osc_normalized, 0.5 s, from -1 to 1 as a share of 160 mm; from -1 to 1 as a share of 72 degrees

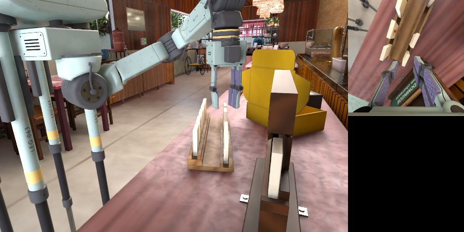R 644 46 973, 0 -1 -100, 83 56 0, 38. Base. Camera 745 -537 1116, -37 88 -30, 93 38 -4

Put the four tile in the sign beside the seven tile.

[-0.031, 0.347, -0.289, 0.002, -0.003, -0.295, 0.37, 0.000, 0.000, 0.000]
